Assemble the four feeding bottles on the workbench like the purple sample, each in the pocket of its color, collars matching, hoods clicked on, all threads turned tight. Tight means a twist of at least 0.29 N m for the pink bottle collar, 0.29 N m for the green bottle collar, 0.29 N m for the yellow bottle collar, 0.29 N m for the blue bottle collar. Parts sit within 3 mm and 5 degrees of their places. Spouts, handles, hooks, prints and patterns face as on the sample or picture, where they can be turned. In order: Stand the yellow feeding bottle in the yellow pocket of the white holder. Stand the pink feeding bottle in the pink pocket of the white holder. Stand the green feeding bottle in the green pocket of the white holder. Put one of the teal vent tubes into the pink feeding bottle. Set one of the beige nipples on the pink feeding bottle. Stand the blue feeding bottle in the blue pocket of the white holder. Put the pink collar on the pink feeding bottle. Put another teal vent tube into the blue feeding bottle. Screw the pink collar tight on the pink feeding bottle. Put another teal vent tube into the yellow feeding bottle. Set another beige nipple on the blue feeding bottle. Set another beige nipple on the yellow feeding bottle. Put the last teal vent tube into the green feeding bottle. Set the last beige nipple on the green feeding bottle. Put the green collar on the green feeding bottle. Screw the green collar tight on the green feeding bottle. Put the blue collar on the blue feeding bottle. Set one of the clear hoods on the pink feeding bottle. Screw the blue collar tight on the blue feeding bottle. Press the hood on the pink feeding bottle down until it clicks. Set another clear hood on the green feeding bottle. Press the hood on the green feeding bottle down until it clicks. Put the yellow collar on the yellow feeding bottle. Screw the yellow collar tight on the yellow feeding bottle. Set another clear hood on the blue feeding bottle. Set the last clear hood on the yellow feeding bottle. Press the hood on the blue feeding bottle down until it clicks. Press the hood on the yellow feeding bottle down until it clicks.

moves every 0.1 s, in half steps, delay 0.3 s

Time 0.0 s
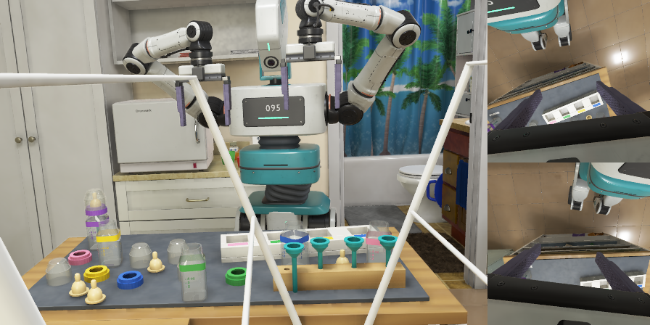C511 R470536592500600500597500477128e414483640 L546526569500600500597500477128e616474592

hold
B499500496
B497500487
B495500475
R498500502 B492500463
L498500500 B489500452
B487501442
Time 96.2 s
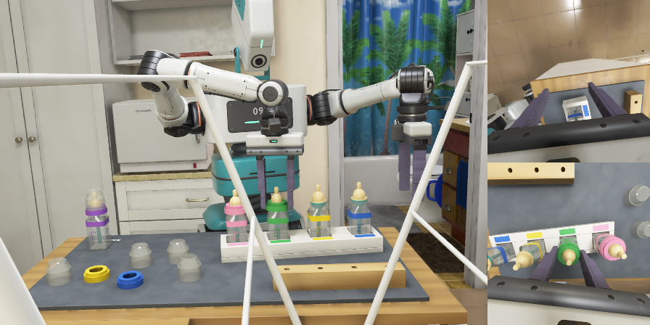C511 R516579513500600500405500532051e447495537 L596576515500600500495500400090e624511585

R502500500500522500500
R500500500500520500500
R500502500500520498500
R502502500500520498500
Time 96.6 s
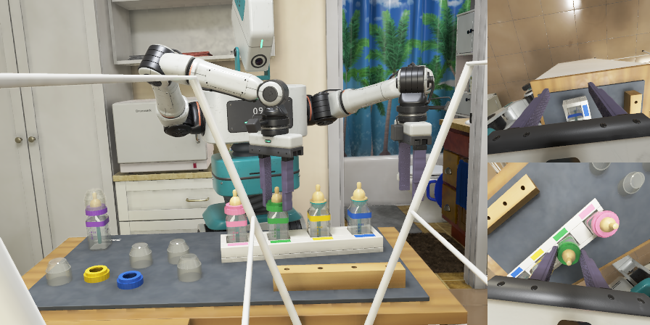C511 R516579513500600500433500574051e449492539 L596576515500600500495500400090e624511585

R502500500500520500500
R502500500500520500500
R502502500500520500500
R500502500500520500500
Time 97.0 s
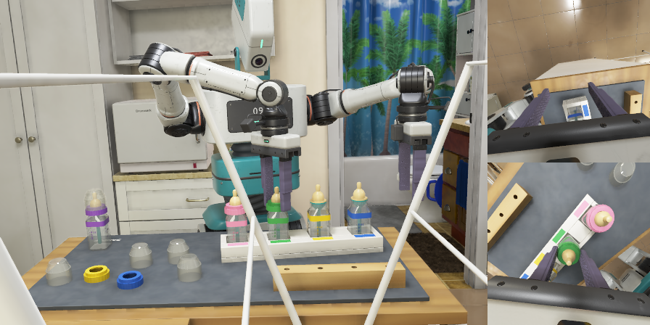C511 R516579513500600500445500583051e449491540 L596576515500600500495500400090e624511585

R500502500500520498500
R502500500500520498500
R502500500500520500500
R502500500500520500500e509492505
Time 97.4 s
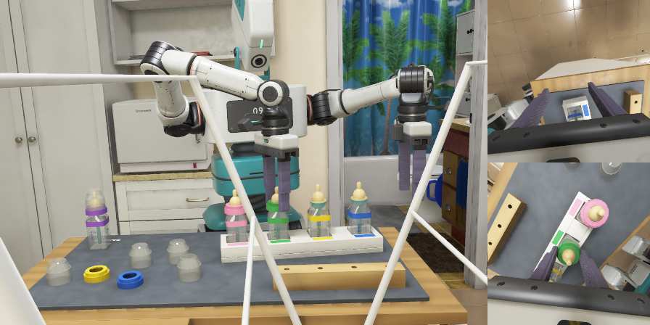C511 R516579513499600500459500591051e450490540 L596576515500600500495500400090e624511585

R502502500500520500500
R500502500500520498500
R500502500500520498500
R502500500502520500500
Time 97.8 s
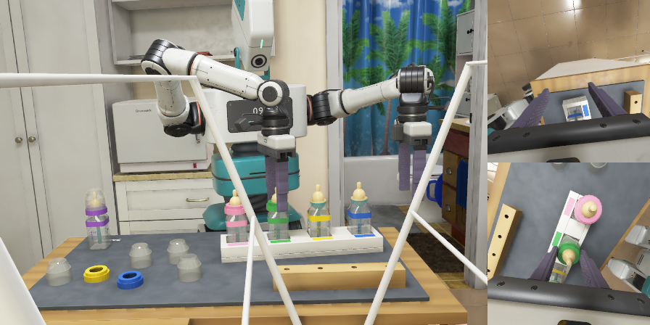C511 R516579513499600500473500596051e450489541 L596576515500600500495500400090e624511585

R502500500502520500500
R502500500500522500500
R502500500500522500500
R502500500500522500500
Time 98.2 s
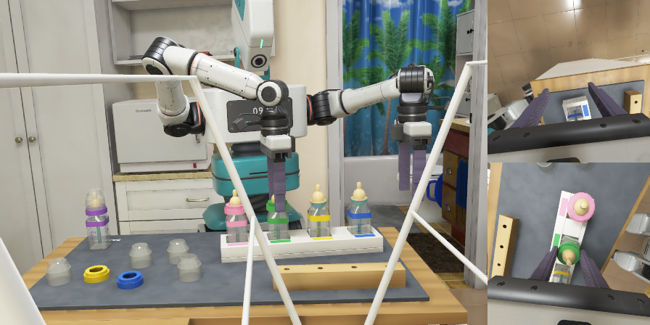C511 R516579513500600500490500599051e451488542 L596576515500600500495500400090e624511585

R500500500500500500500
hold
hold
hold
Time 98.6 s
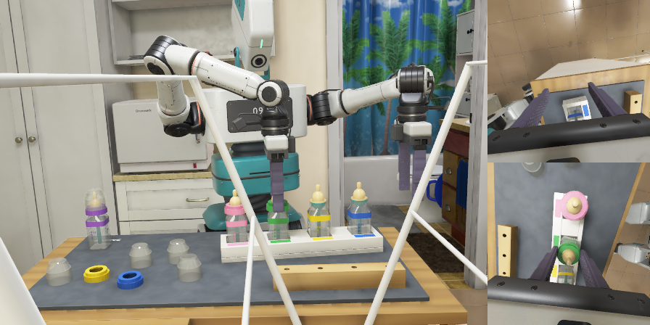C511 R516579513500600500502500600051e452487542 L596576515500600500495500400090e624511585

hold
R500500500500504500500
R500500500500510500500
R500500500500510500500
R500500500500508500500
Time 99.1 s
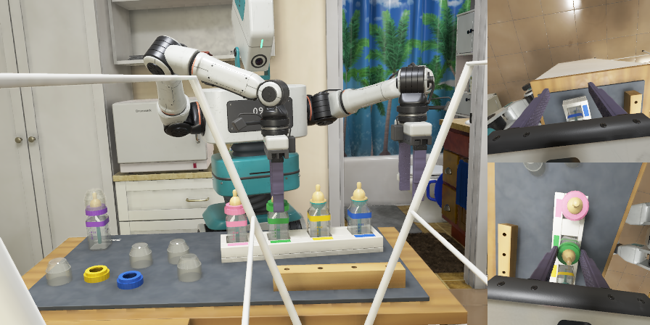C511 R516579513500600500499500600051e452487542 L596576515500600500495500400090e624511585

hold
hold
R500500500500498500500
R502500500500490500500
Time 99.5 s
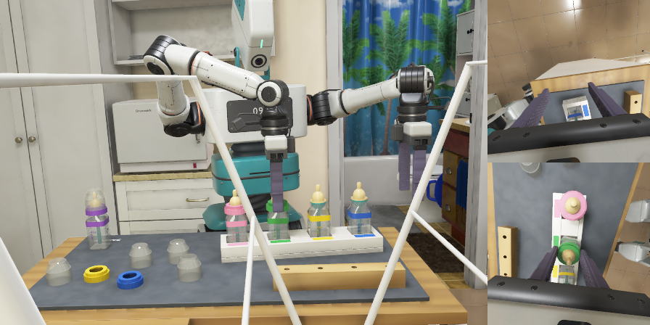C511 R516579513500600500503500600051e452487542 L596576515500600500495500400090e624511585

R502500500500486500500
R500500500500486500516
R500500500500492500500
hold
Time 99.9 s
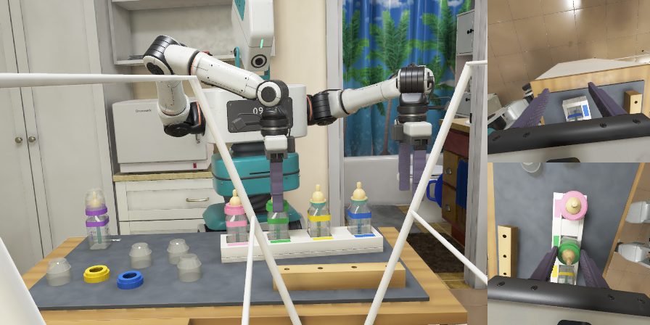C511 R516579513500600500500500600051e451487542 L596576515500600500495500400090e624511585

R500500500500498500500
hold
hold
hold
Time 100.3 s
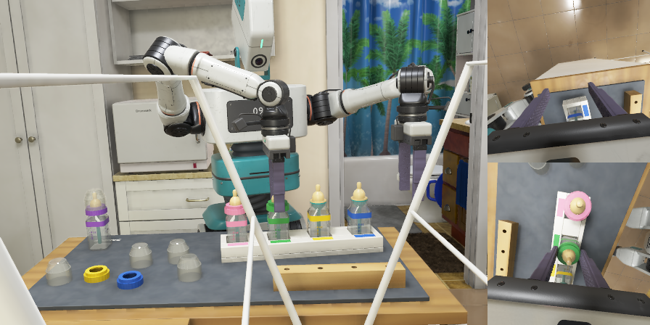C511 R516579513500600500494500600067e451488542 L596576515500600500495500400090e624511585

hold
R500486500
R500466500
R500440500
R496424499
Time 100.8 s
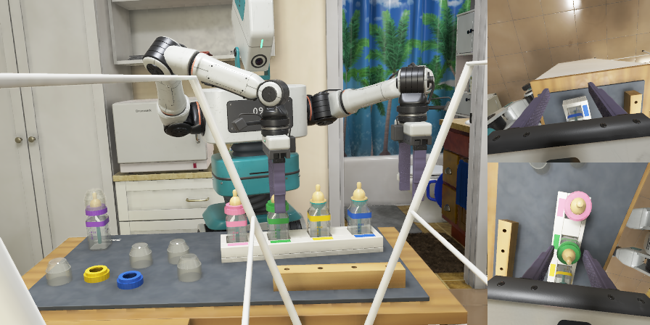C511 R516579513500600500493500600067e451488542 L596576515500600500495500400090e624511585

R481432490500500498500
R461452483501498496505
R432474471501496492500
R408492460500496488500
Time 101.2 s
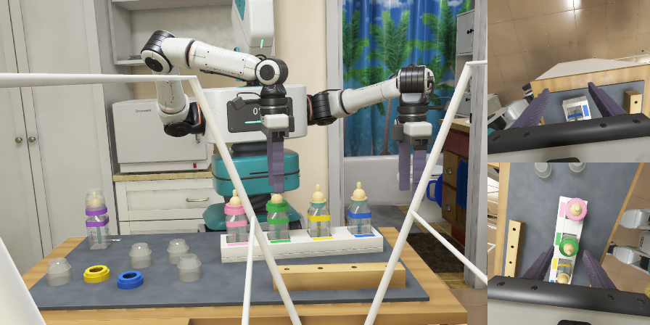C511 R514564512500600500493500600067e448483545 L596576515500600500495500400090e624511585

R397504455502496488500
R395510453502494488500
R397526455502494488500e409550502
R401542457501496490500e417560501
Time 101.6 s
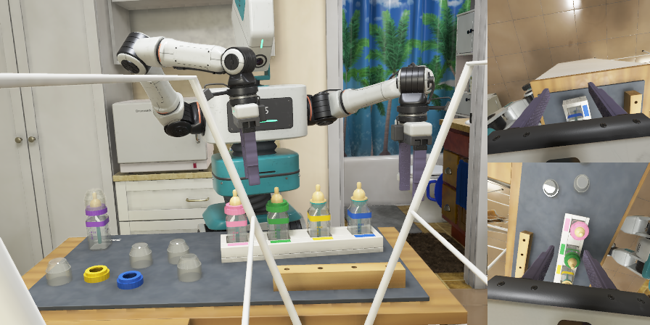C511 R496561504509600501490500599072e429486546 L596576515500600500495500400090e624511585

R404552458501496490500e430556505
R406556460501496490500e440554506
R408556460501496490500e444564505
R406556458501496490500
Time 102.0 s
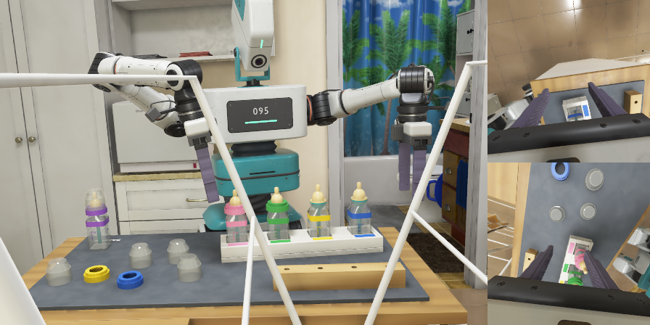C511 R474569494518598503486500599072e411497547 L596576515500600500495500400090e624512585

R404556458503496490500
R408554460503496490500
R414552461501496490500
R423546466499496492500
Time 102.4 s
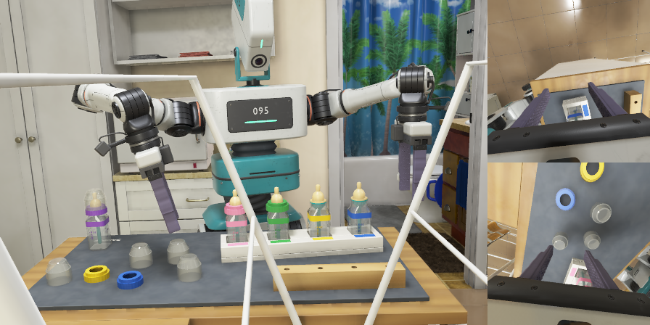C511 R453581485527596505483499598072e401510548 L596576515500600500495500400090e624511585

R442534475499496494500
R466520484
R485510492500500500500
R496502497
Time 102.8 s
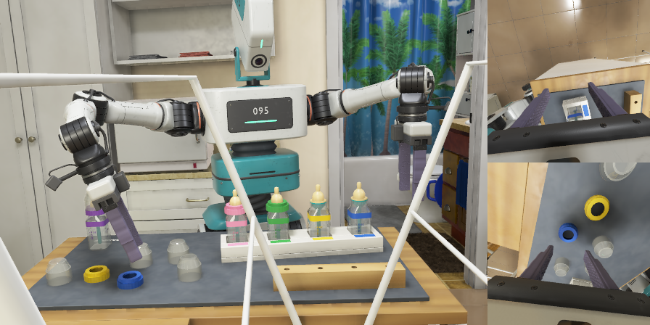C511 R436591478533594507479500598072e400519546 L596576515500600500495500400090e624511585

hold
hold
R502512500
R502526498
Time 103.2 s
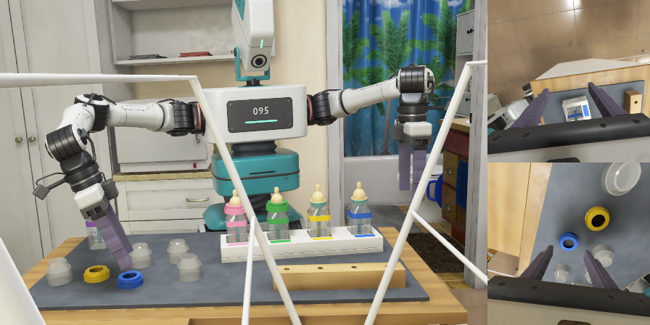C511 R434592477533594507479500598072e400520546 L596576515500600500495500400090e624511585

R502542498
R502548498
R502540500
R500526500500500500477
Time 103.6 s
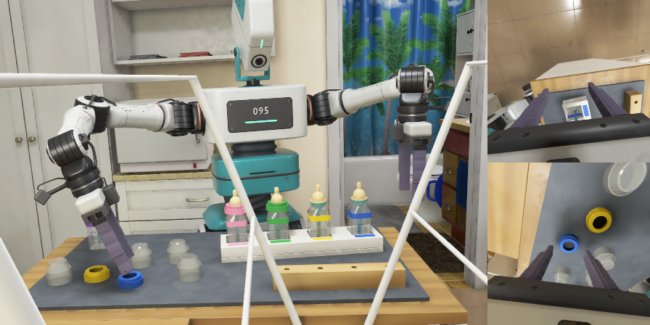C511 R434596477533594507479500598072e401521545 L596576515500600500495500400090e624511585

R500512500
R500506500
hold
hold
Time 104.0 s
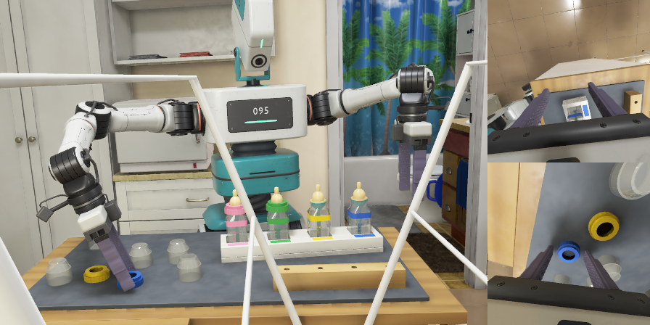C511 R435604477533594508479499598072e401524544 L596576515500600500495500400090e624511585

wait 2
R506486501
R517470506
R542452513500498500500
R565440520500496500500
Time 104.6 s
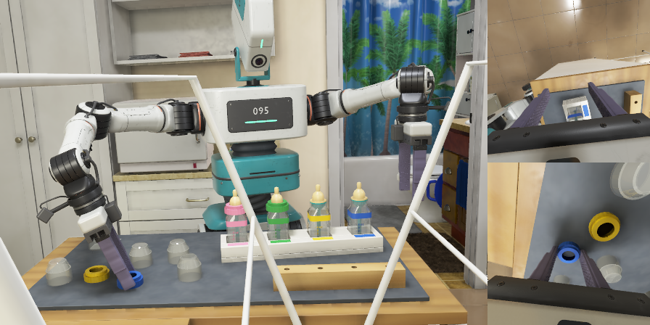C511 R435604477533594508479499598052e401524544 L596576515500600500495500400090e624511585

R584434523500494500500e510458501
R594436526500494498500
R601444529500494498500
R605454531502494500500
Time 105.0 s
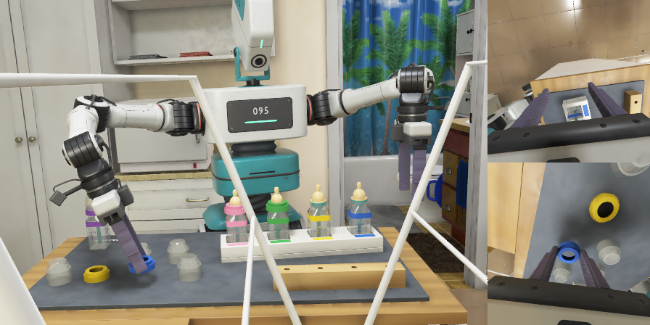C511 R446593480533594508478500597052e401517545 L596576515500600500495500400090e624511585

R607458530502492500500
R607458532
R607456532500494498500
R607456532500492498500e554466485
